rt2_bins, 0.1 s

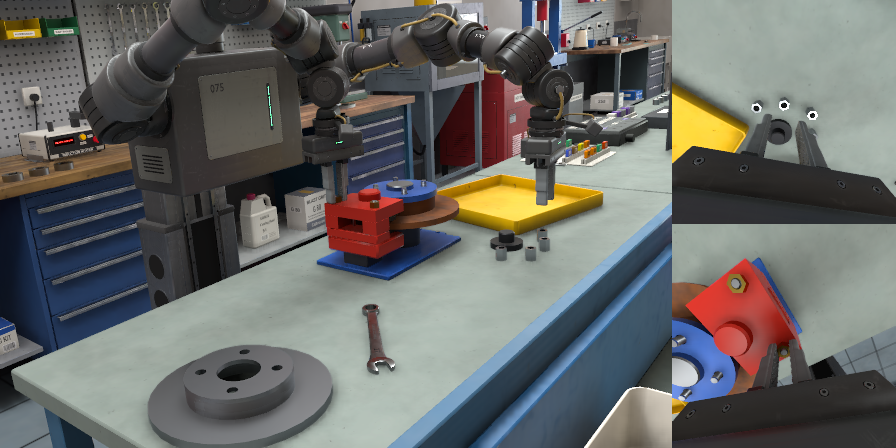R 377 2 143, 0 0 -100, -30 -95 0, 16. L 683 268 111, 0 0 -100, 14 -99 0, 34. Base. Camera 1211 -940 459, -64 71 -29, 76 65 -7

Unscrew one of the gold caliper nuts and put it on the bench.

0 128 128 128 127 128 171 234 128 128 128 128 128 128 176 128 128 128
